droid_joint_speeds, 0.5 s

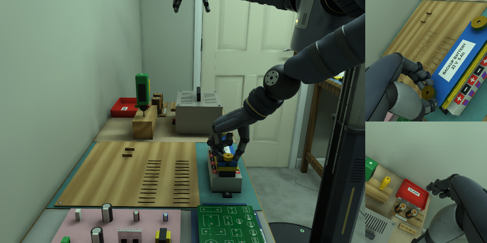R joints 100 47 -71 121 -106 98 -110, 484 -155 437, 0 0 -100, 100 0 0, 96, tips 15 -12 123, 21 106 124, 4 106 125, -13 107 122, -28 104 102. L joints 39 94 -81 123 39 -20 38, 370 370 100, 0 0 -100, -93 37 0, 19, tips 15 -29 124, 24 -63 125, 6 -64 125, -10 -42 56, -22 -41 51. Torso joints 838. Base. Camera 443 1026 430, 6 -93 -35, -100 -6 1

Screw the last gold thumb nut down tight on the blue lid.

[0.00, 0.00, 0.00, 0.00, 0.00, 0.00, 0.00, 0.00, 0.000, 0.000, 0.000, 0.000, 0.000, 0.000, 0.000, 0.000, 0.000, 0.000, 0.000, 0.000, 0.000, 0.000, 0.000, -0.14, -0.03, 0.24, -0.22, 1.83, 0.02, -2.26, 0.96, -0.001, 0.007, 0.003, 0.001, -0.002, 0.002, 0.000, -0.003, 0.001, 0.001, -0.002, -0.002, -0.001, -0.002, -0.002, 0.000, 0.000, 0.000, 0.000]
